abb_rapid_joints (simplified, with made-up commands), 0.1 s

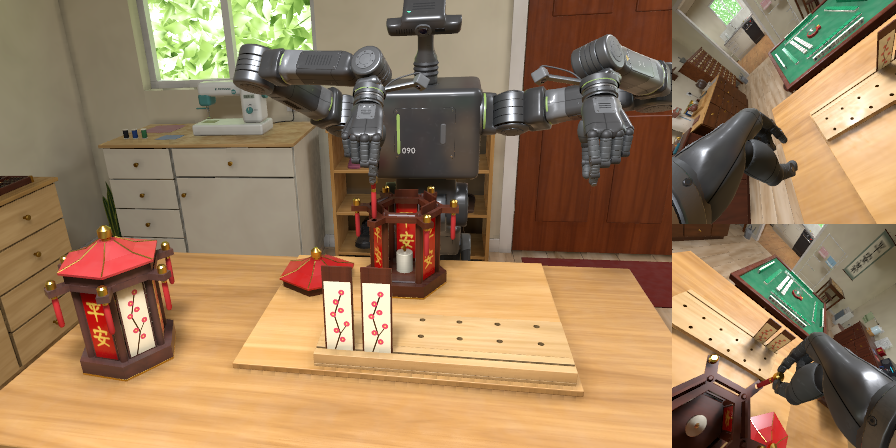R joints 128 31 -101 106 -101 78 -103, 509 -76 288, 7 -1 -100, 100 1 7, 5, tips 15 31 124, 16 57 126, 6 45 63, -10 42 56, -22 41 51. L joints 126 67 -97 108 81 -76 43, 506 317 290, 6 -1 -100, -100 0 -6, 18, tips 15 -23 124, 15 -70 126, 6 -43 74, -10 -40 66, -22 -39 60. Torso joints 240. Base. Camera 1505 74 589, -91 -21 -37, -20 98 -6
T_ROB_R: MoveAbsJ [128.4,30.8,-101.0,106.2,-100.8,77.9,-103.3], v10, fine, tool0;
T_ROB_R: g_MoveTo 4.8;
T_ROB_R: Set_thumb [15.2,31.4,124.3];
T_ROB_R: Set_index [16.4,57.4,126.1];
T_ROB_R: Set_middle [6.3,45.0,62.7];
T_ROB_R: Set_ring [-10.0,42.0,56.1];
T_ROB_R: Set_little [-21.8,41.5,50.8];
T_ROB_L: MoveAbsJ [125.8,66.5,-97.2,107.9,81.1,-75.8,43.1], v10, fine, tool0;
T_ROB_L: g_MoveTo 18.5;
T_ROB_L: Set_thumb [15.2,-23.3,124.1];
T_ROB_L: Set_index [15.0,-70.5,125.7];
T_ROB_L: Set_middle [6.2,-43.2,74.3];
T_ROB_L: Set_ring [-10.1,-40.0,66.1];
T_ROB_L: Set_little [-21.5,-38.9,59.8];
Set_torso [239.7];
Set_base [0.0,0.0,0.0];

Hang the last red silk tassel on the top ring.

T_ROB_R: MoveAbsJ [127.8,30.9,-101.4,106.8,-101.6,77.4,-102.6], v50, fine, tool0;
T_ROB_R: g_MoveTo 0.0;
T_ROB_R: Set_thumb [16.2,41.6,121.4];
T_ROB_R: Set_index [17.8,46.4,122.8];
T_ROB_R: Set_middle [6.3,45.1,63.2];
T_ROB_R: Set_ring [-10.1,42.2,55.9];
T_ROB_R: Set_little [-21.4,41.5,50.8];
T_ROB_L: g_MoveTo 18.4;
T_ROB_L: Set_thumb [15.2,-23.6,124.1];
T_ROB_L: Set_index [14.8,-70.0,125.6];
T_ROB_L: Set_middle [6.3,-43.5,74.0];
T_ROB_L: Set_little [-21.3,-39.4,59.3];
Set_base [-0.1,0.1,0.0];
